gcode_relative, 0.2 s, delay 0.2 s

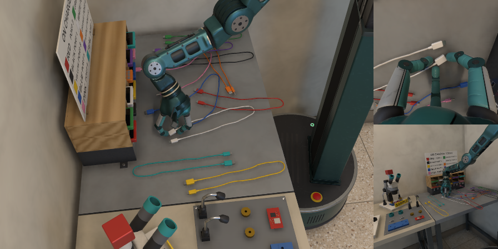R 458 289 16, 7 5 -100, 93 -38 4, 27, tips 0 -15 152, 29 17 151, -14 8 152. Base. Camera 245 1081 1058, 13 -61 -78, -99 -14 -6

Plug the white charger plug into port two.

G91 G1 X0.0 Y0.0 Z0.0 A0.0 B0.0 C0.0 S19.6
M100 (thumb) 0.0 6.2 -0.3
M100 (middle) 3.0 -1.7 -0.1
